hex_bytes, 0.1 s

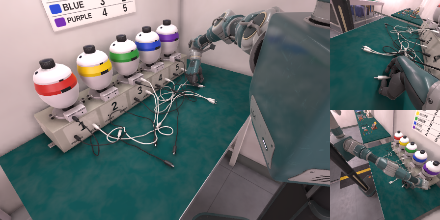R 175 526 873, 32 92 -23, -58 -1 -82, 13, tips 17 28 106, 17 67 107, 6 44 74, -10 40 66, -22 39 60. Base. Camera 538, -2 62 78, 100 3 0

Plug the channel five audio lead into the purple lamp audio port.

7EA8048447FD7FB815E0880780D8008057EB801800800800800800800800800800800800800
